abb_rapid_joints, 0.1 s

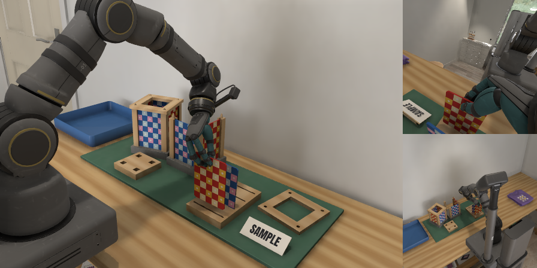R joints 5 38 1 90 153 -92 15, 408 -136 162, 0 -50 -87, -100 0 -1, 0, tips 13 33 104, 18 44 106, 3 45 105. Torso joints 575. Base. Camera -167 -582 559, 71 58 -41, 64 -77 3
MoveAbsJ [4.9,37.9,1.1,89.5,153.5,-91.8,15.2], vmax, fine, tool0;
g_MoveTo 0.0;
Set_thumb [12.9,32.6,104.4];
Set_index [17.8,43.8,105.7];
Set_middle [3.0,44.5,105.0];
Set_torso [574.6];
Set_base [0.0,0.0,0.0];

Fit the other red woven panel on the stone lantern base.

MoveAbsJ [2.6,30.6,3.1,92.9,150.2,-94.3,10.3], vmax, fine, tool0;
Set_thumb [14.1,41.9,101.3];
Set_index [17.0,36.8,102.6];
Set_middle [3.2,42.3,104.0];
Set_base [0.2,0.2,0.0];
